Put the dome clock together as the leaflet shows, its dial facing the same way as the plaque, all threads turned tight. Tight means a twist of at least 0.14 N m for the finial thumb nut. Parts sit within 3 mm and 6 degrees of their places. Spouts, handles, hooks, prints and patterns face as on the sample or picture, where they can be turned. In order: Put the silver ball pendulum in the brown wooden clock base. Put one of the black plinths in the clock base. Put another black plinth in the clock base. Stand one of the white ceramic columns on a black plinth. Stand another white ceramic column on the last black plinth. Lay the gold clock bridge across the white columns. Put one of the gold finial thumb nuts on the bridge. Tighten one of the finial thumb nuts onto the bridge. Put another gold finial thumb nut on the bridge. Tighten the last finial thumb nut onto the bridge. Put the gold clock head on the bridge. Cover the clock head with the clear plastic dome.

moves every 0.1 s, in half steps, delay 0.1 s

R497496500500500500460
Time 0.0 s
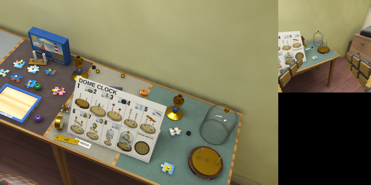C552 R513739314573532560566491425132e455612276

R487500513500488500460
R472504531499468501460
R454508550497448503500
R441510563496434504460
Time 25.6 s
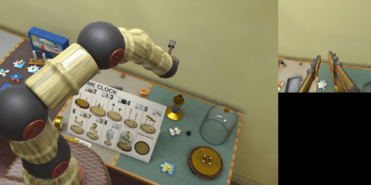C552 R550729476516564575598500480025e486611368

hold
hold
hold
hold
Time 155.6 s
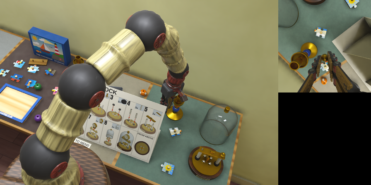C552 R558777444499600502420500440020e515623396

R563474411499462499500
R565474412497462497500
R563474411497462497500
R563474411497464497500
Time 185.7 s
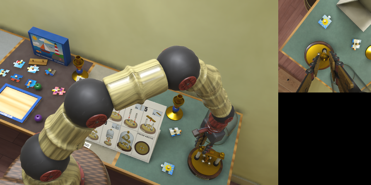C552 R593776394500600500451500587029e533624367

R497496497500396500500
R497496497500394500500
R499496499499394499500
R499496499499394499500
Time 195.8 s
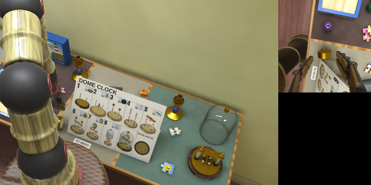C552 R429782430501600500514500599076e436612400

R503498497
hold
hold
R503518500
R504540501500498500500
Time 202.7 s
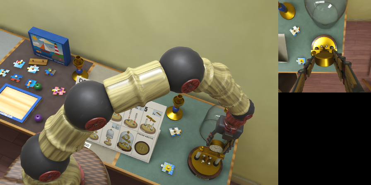C552 R605763390499600500595501470058e534620362

R493494499
hold
hold
hold
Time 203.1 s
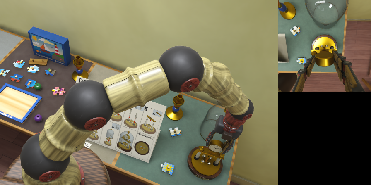C552 R604763391500600500595501470058e533620362

R497502497500498500500
R496508499500496500500
R496510499
R497506497
R497508497
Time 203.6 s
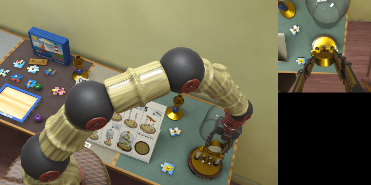C552 R604765391499600500596501471058e534621363

R497510497
R496512499
R496512499
R496512499
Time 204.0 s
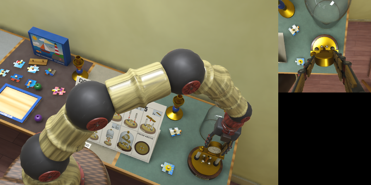C552 R604767390500600500596500471058e535622363

hold
hold
hold
R496510496
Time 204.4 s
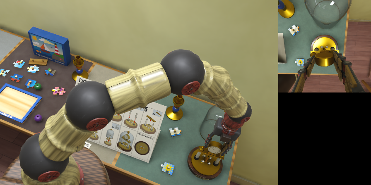C552 R604768391500600501596501471058e535623363

R496512496
R496512496
hold
hold
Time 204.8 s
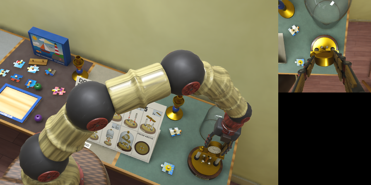C552 R605768391499600501596501471058e536623363

R496512496
R494514494
R494514494
hold
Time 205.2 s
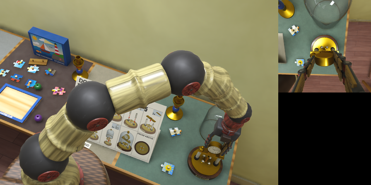C552 R605768391499600501596501471058e536624363

hold
R493510493
R491510492
R490512490
R490514490
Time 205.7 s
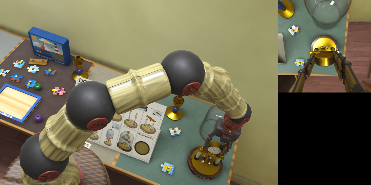C552 R605769391500600502596501471058e536623363

R491514492
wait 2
R490516493
R490520493
hold
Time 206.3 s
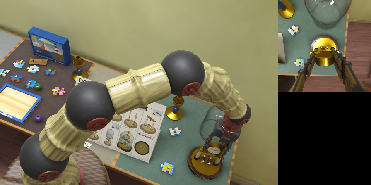C552 R604769391500600502596500471058e536623363

hold
R489520492500498500500
R489520489504498499500
hold
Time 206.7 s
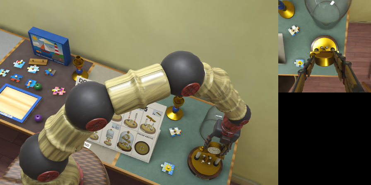C552 R604769390501600504596500472058e536623362

hold
hold
R493506496497500500500
R496496499500500500500
R496494499
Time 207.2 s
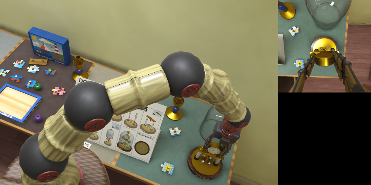C552 R604769390501600506596500472058e535623361

hold
hold
hold
hold
R494492497
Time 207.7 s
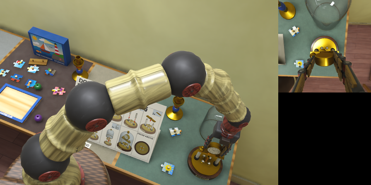C552 R604769390501600506596500472058e535622361

hold
hold
R497494497500500500500
hold
hold
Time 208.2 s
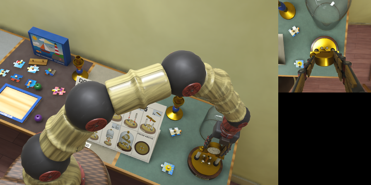C552 R604769390502600506596500472058e534622361

hold
R496496499500500500513
hold
hold
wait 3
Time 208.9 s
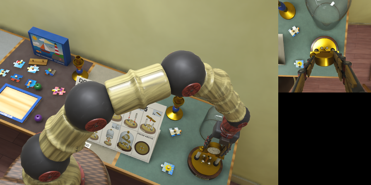C552 R604769390502600506596500472060e534622361

R499496499
hold
hold
hold
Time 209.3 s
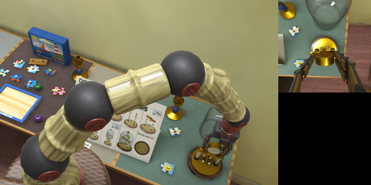C552 R604769390502600506596500472071e535622361

hold
hold
hold
R500496497
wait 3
R496470499
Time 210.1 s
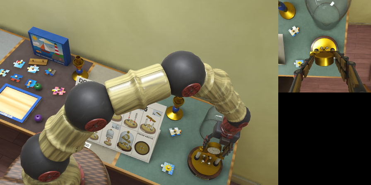C552 R604769390502600506596500472071e535622361

R496444501503502500471
R506426520516506496500
R511428542530510490500
R523438565544514484500
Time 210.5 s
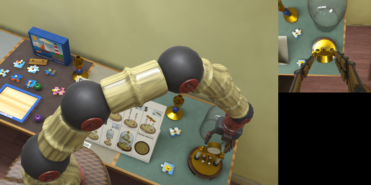C552 R605760392503599510595500470071e531616359

R529450579552516481500
R531458579555518479500
R531460576552518476500
R529460573549518476500
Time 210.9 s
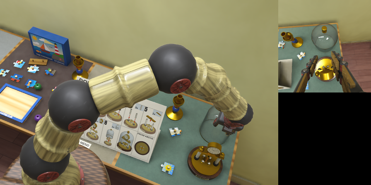C552 R610749408518589541592500460042e526613355

R527460572548518474500
R524464561542514474500
R517472542531512480500
R510480524521508487500
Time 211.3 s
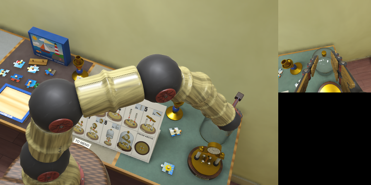C552 R616742423538567564586500449042e519621354

R504490510
R499496501
hold
hold
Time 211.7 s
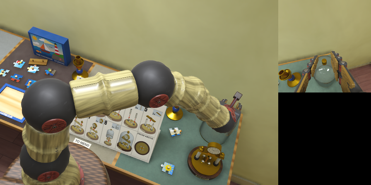C552 R618740426543559568584500446042e517625354

hold
R501518507
R506542517
R507556521
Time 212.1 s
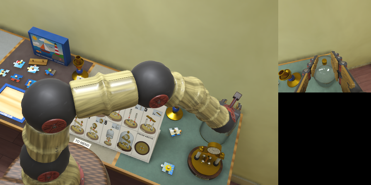C552 R618741427543559568584500446042e517626354

R510548521501500499500
R506536517
R501524510
R499510501
